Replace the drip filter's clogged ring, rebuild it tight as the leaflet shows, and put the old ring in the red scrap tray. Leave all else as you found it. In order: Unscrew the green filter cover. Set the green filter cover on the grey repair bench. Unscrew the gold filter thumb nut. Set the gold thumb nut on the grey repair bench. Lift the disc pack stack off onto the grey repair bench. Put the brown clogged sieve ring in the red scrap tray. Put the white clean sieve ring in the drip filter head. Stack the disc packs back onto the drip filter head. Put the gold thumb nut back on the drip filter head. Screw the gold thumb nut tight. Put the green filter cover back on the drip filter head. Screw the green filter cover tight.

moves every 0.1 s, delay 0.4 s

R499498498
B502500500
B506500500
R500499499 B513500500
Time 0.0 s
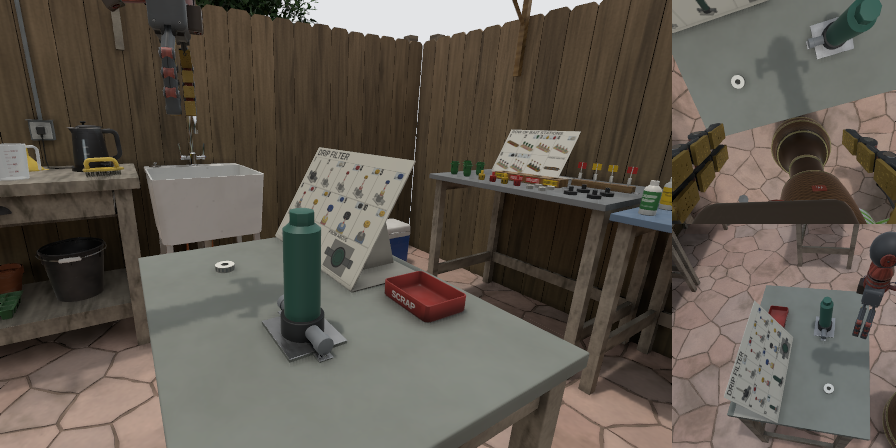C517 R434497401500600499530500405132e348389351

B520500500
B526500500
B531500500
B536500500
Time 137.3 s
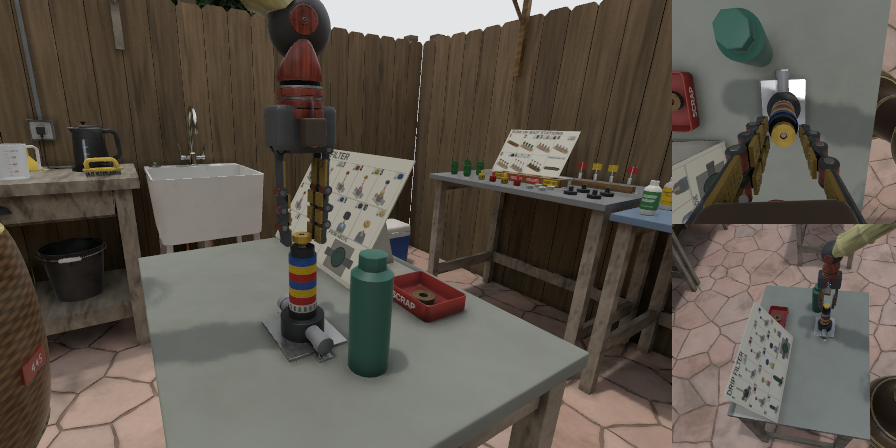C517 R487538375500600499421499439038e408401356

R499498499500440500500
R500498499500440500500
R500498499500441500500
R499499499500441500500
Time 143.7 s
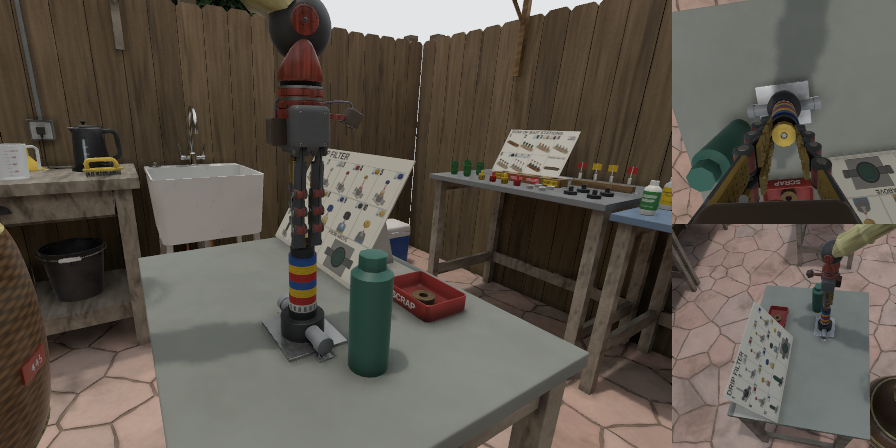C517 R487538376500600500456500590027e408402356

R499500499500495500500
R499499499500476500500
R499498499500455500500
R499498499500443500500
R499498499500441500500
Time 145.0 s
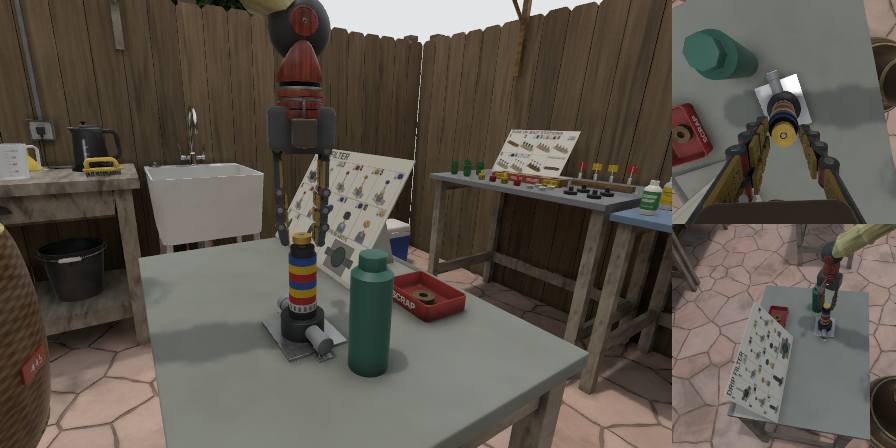C517 R487538376500600499410500457038e408402356

R499499498500441500500
R499498499500441500500
R499498499500441500500
R499498499500441500500
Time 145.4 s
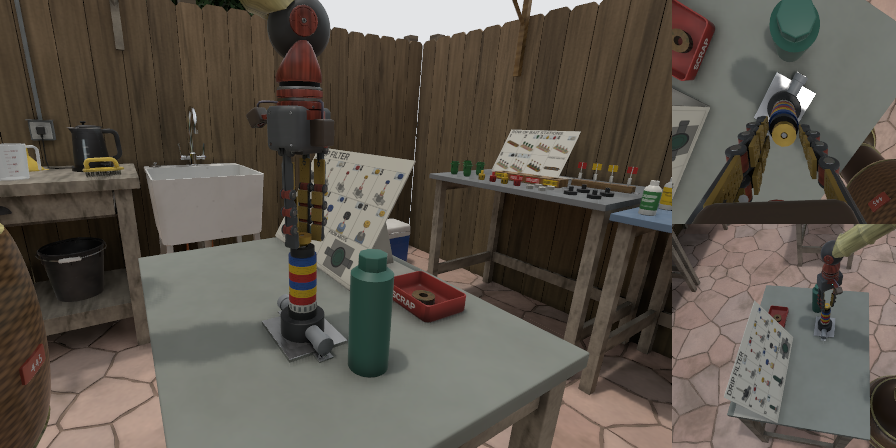C517 R487538376500600500462500408038e408402356

R500499499500441500500
R500499499499440500500
R499498499499440500500
R499498499500441500500
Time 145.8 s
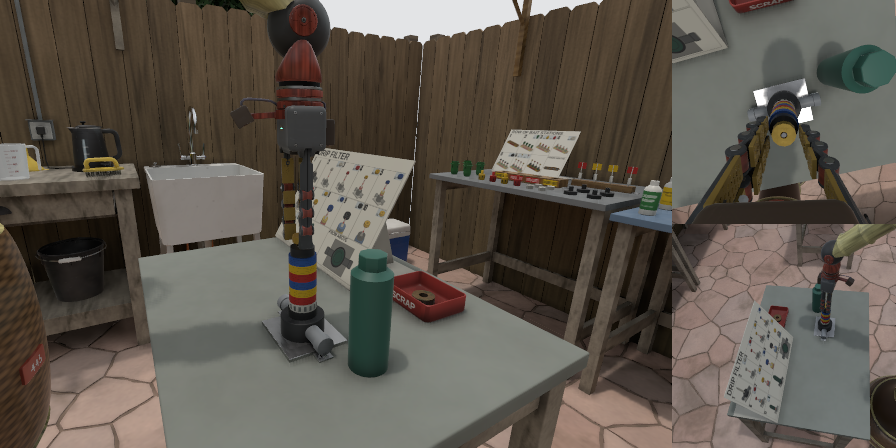C517 R487538375500600500543500410038e408402355

R499498499500441500500
R499499499500441500500
R499498500500441500500
R499498499500441500500
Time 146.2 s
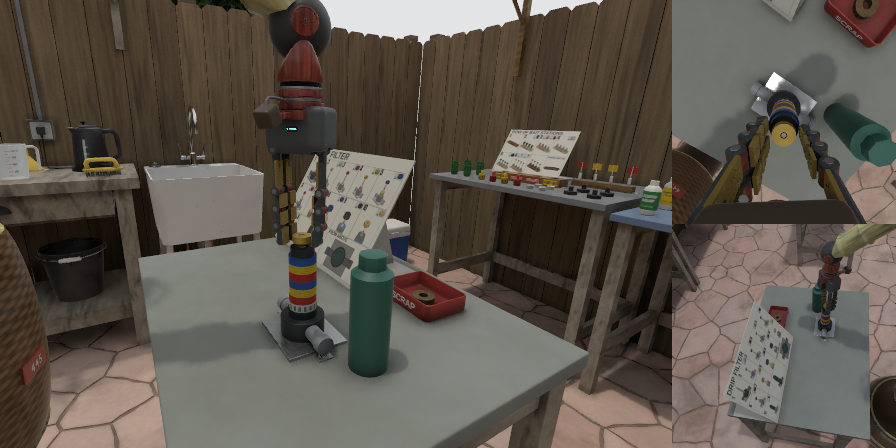C517 R487538375500600499596500472038e408402356

R499498499500441500500
R499499499500440500500
R499499499500440500500
R500498499500445500500
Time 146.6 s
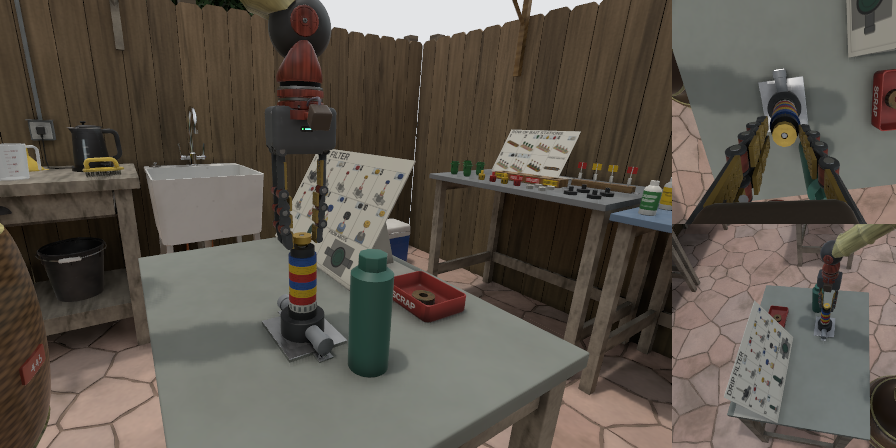C517 R487538376499600499586501552038e408402356

R499498499500464500500
hold
hold
hold
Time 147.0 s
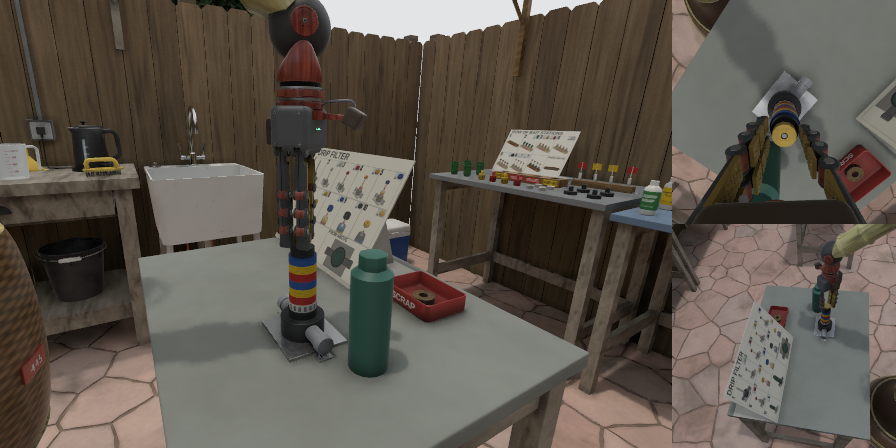C517 R487538375500600499519501598038e408402356

R500498499501500500462
hold
hold
R499499499500504500500
R499499499500523500500
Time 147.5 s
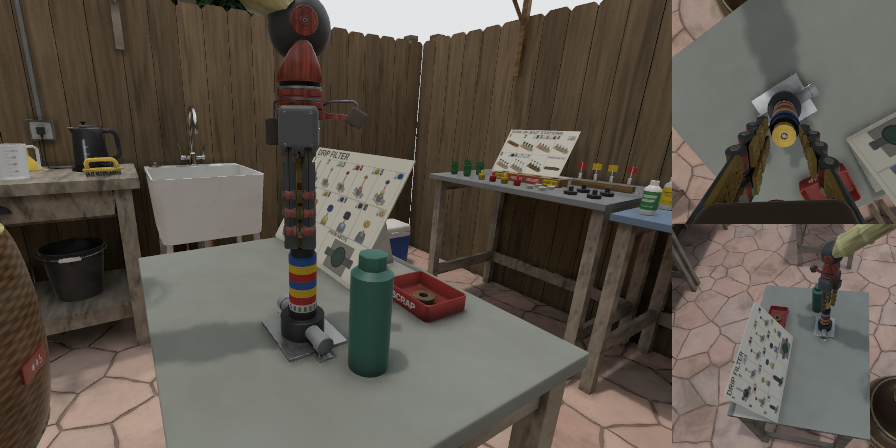C517 R487538375500600499497501600038e408402356

R499499498500545500500
R499499498500557500500
R499499498500559500500
R499499498500559500500
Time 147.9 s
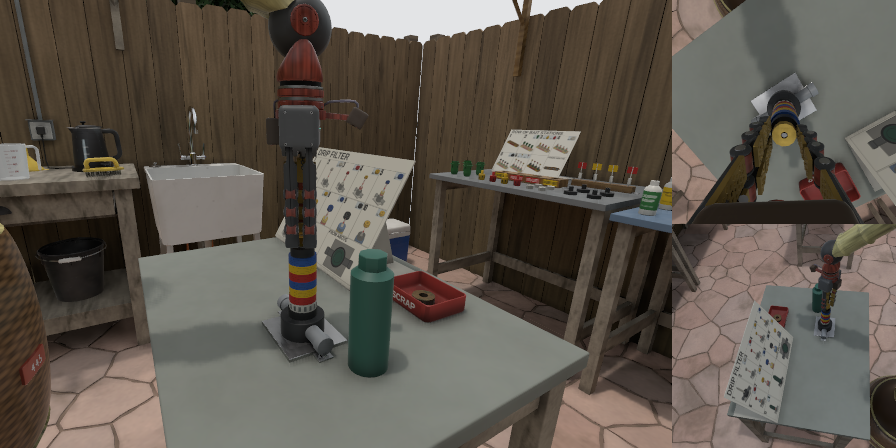C517 R487538376500600500499500600029e408402356

R498499498500559500500
R498499498500560500500
R498499498500560500500
R498499499500559500500
